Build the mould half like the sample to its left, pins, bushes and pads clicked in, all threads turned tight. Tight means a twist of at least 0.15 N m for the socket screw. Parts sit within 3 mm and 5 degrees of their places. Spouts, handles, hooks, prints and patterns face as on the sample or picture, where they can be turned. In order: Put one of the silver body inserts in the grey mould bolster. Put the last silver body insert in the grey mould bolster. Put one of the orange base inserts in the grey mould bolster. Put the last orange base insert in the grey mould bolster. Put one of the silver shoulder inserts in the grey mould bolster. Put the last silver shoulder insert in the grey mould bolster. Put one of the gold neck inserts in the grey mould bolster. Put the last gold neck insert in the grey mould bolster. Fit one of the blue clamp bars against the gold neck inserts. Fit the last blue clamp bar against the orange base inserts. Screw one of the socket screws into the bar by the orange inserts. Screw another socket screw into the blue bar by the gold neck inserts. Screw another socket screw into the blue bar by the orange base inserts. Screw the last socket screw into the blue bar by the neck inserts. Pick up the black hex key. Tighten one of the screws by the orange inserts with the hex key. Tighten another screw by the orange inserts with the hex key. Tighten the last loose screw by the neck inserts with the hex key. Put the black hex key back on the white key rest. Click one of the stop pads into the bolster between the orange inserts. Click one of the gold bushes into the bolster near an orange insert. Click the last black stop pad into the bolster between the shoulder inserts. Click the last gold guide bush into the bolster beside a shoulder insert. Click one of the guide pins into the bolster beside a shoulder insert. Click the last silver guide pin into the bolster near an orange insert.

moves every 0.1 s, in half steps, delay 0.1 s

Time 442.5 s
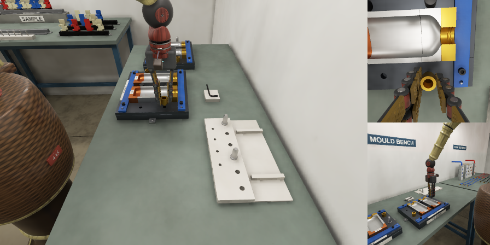C542 R481601399499600500600501504024e424447374

hold
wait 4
R498498498
R498504498
R498510498
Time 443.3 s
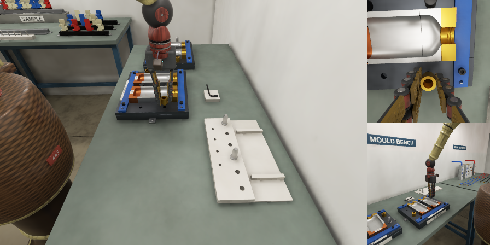C542 R481601399500600500600500504024e424447374

R498514498
R498510498
R498506498
hold
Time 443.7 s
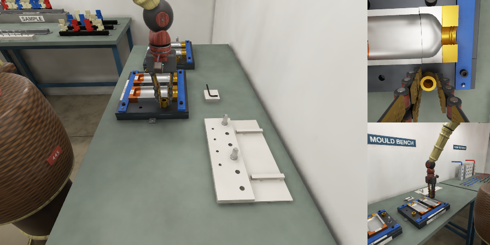C542 R481604399499600500600501504024e426449375

hold
R498496500
hold
hold
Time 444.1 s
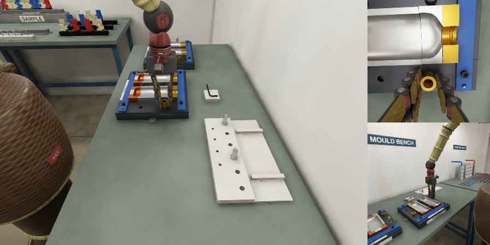C542 R481604399499600500600501504024e426449375

hold
R500500498
R500504498
R500508498
R498510498
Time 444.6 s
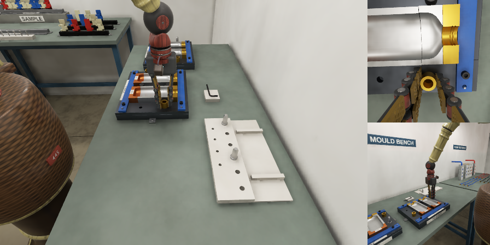C542 R481605399499600500600501504024e426450375

R498516498
R498522498
R498526498
R500526498
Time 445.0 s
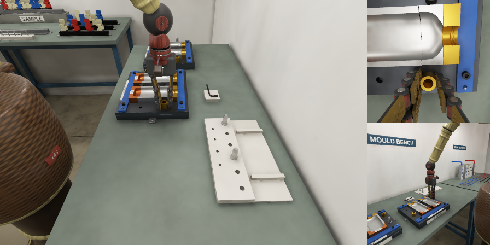C542 R481606399500600500600500504024e427451375

hold
hold
hold
R500522498
R500516498
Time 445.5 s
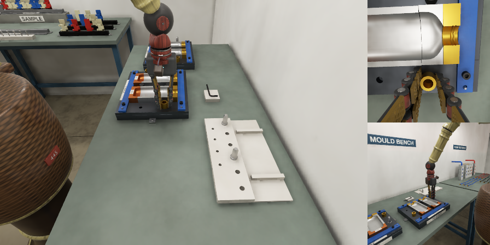C542 R481606399499600500600501504024e427451375

R500508498
R500500498
R500496498
R500492498
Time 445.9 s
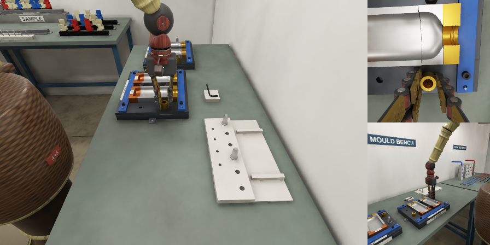C542 R481606399499600500600501504024e427450375

hold
R500490498
hold
hold
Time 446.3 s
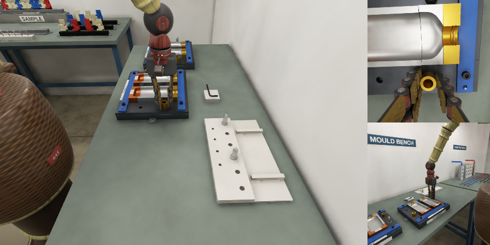C542 R481606399499600500600501504024e426450375

R500492498500500498510
hold
hold
hold
hold
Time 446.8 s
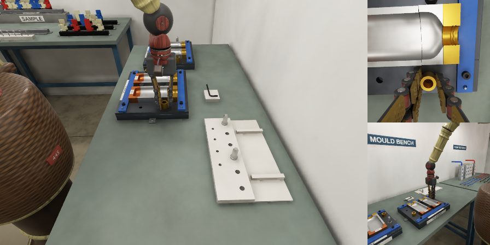C542 R481605399500600500600500504027e426450375

hold
hold
hold
hold
hold
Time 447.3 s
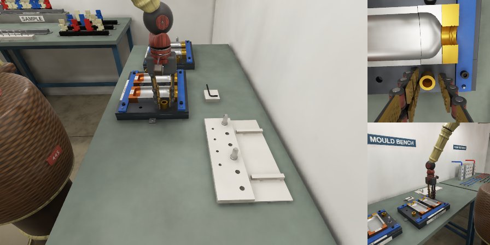C542 R481605399500600500600500504034e426450375

R498484498
R498472498
R500454498
R504448496500500500493
R526456490
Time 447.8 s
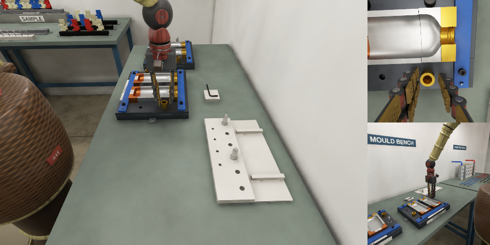C542 R482599398500600500600500504034e422445373

R548474482
R578492472
R602496466
R614498460
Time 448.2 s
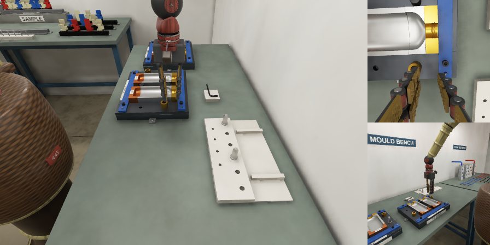C542 R494595395499600500600501504027e429449370

R618496460
R618496458
R616496460500500498500
R604498464
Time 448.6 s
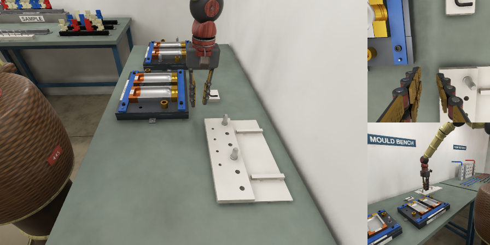C542 R518595386499600500600501504027e442459366

R586500470
R556504478
R532504488
R512502494
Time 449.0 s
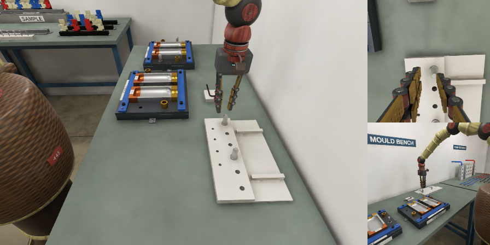C542 R534596381499600500600501504027e449467364

hold
R496498498
hold
hold
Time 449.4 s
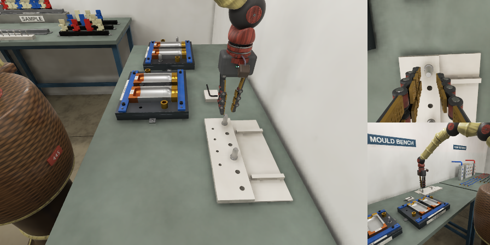C542 R536596381500600500600500504027e450468364

hold
R498500498
R498504498
R498516498
R498528498
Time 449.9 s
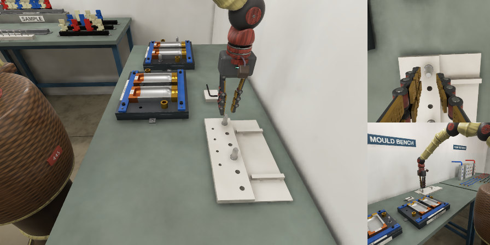C542 R536597380500600500600500504027e450468364

R498538498
R500538498
R498528498
R496516498
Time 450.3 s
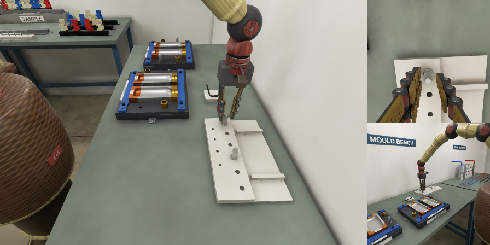C542 R536606380499600500600501504027e453474364

hold
hold
hold
R498496498500500500473
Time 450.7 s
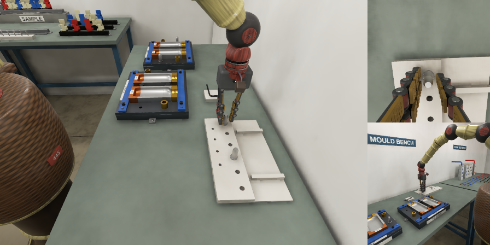C542 R536607380500600500600500504027e453474364

hold
hold
hold
hold
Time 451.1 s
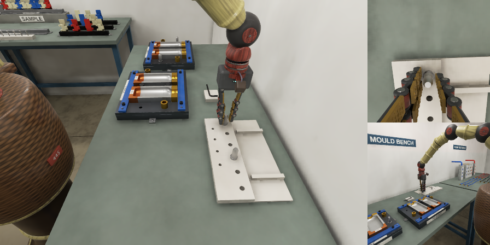C542 R536607380500600500600500504018e453474364

hold
hold
hold
hold
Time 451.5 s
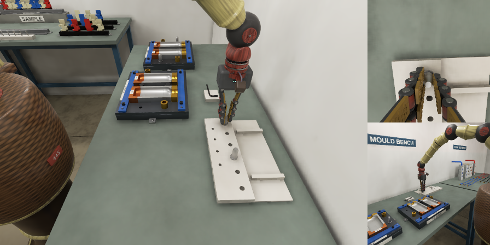C542 R536607380500600500600500504014e453474364

hold
R498492498
R498484498
R498470498
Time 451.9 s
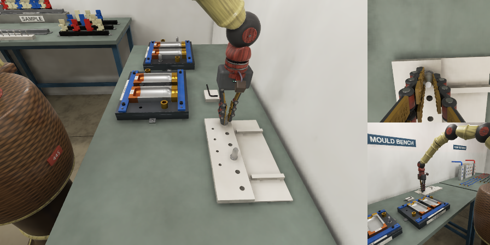C542 R536607380500600500600500504014e453474364

R498458500
R496442500
R494434504
R482440520
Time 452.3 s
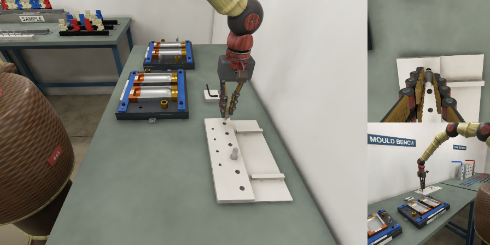C542 R536598381500600500600500504014e450470364

R468456542
R448476570
R434488592
R422496604
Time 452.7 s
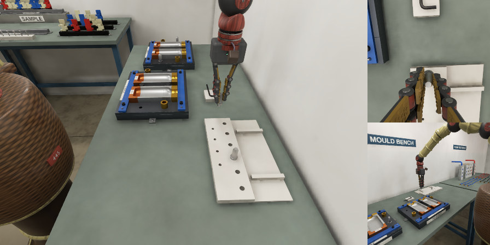C542 R527591394500600500600500504014e443461371

R418496608
R416494610
R418494610
R418496610
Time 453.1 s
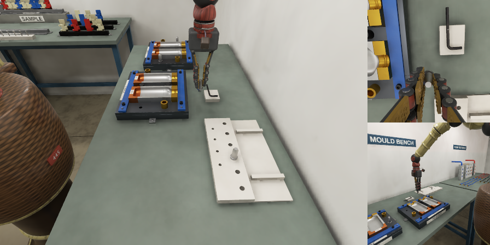C542 R510591417500600500600500504014e434457382

R418496610
R420494612
R418494610
R418496610
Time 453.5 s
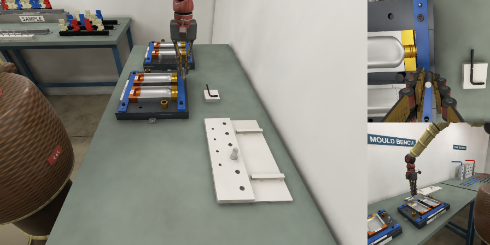C542 R494591441500600500600500504014e426455394

R422496606
R434498590
R448502570
R466514542
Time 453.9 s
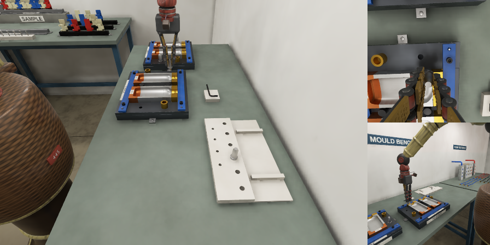C542 R482591459500600499600500504014e421456402

R482526522
R492528506
R498520500
R498508498
